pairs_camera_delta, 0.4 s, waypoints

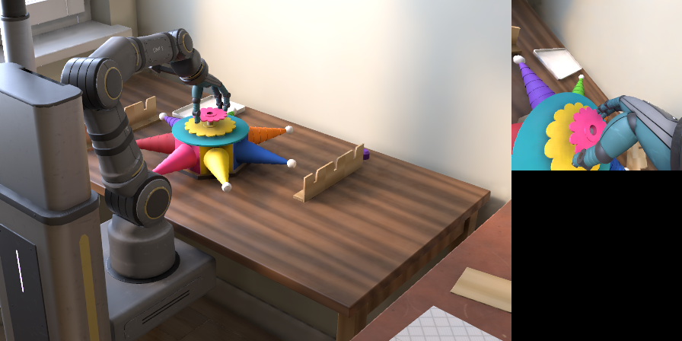R -106 -131 1799, 3 90 43, 65 -34 67, 69, tips 13 1 105, 20 82 105, 5 82 105. Base. Camera 844, 1 -89 -46

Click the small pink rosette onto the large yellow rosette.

position x=+0 y=+17 z=+9 grip=-15 thumb thumb_x=-1 thumb_y=+11 thumb_z=+0 index index_x=+0 index_y=-6 index_z=+1 middle middle_x=+0 middle_y=-4 middle_z=+0 | base forward=+0 left=+0 turn_left=+0.0
